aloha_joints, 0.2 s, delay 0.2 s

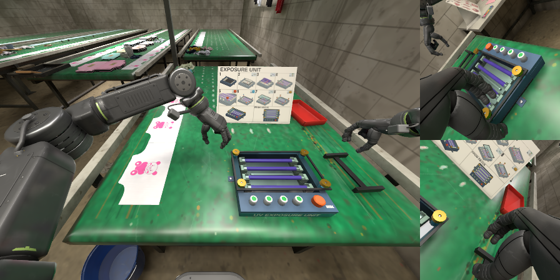R joints 125 93 -109 106 84 -70 14, 464 -464 162, 0 0 -100, 100 1 0, 38, tips 13 14 104, 20 64 105, 5 65 105, -9 34 55, -18 33 50. L joints 95 27 -82 90 120 -72 -44, 469 -17 163, 0 -1 -100, 28 96 -1, 37, tips 13 -14 104, 20 -64 105, 5 -64 105, -8 -34 55, -18 -33 50. Torso joints 598. Base. Head 0 42. Camera 137 -2 475, 74 0 -67, 0 -100 0
[1.659, 0.463, -1.437, 1.575, 2.090, -1.253, -0.769, 0.46, 0.013, -0.014, 0.104, 0.020, -0.064, 0.105, 0.005, -0.064, 0.105, -0.008, -0.034, 0.055, -0.018, -0.033, 0.050, 2.188, 1.618, -1.904, 1.858, 1.472, -1.218, 0.246, 0.47, 0.013, 0.014, 0.104, 0.020, 0.064, 0.105, 0.005, 0.065, 0.105, -0.009, 0.034, 0.055, -0.018, 0.033, 0.050, 0.598, 0.000, 0.000, 0.000, 0.000, 0.732]

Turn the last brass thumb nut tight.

done
